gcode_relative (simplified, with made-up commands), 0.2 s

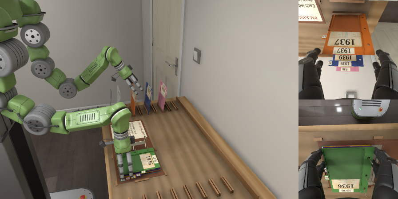R 447 -271 38, 1 1 -100, -6 100 1, 121, tips 18 -69 148, 18 68 147, -18 68 147, -18 -68 147. L 574 205 188, 56 3 -83, -5 100 0, 126, tips 18 77 145, 18 -77 145, -18 -77 145, -18 76 145. Base. Camera 427 -989 719, 16 87 -46, 98 -19 -1

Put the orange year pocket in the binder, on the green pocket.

T1 G91 G1 X0.0 Y0.0 Z0.0 A0.0 B0.0 C0.0 S106.6
T1 M100 (thumb) 0.5 -4.7 -1.6
T1 M100 (index) 0.0 8.5 -1.8
T1 M100 (middle) 0.0 6.9 -1.3
T1 M100 (ring) 0.0 -9.5 -1.5
T2 G91 G1 X0.0 Y0.0 Z0.0 A0.0 B0.0 C0.0 S123.5
T2 M100 (thumb) 0.0 -12.2 2.1
T2 M100 (index) 0.0 7.2 2.1
T2 M100 (middle) 0.0 9.7 2.1
T2 M100 (ring) 0.0 -7.1 2.1
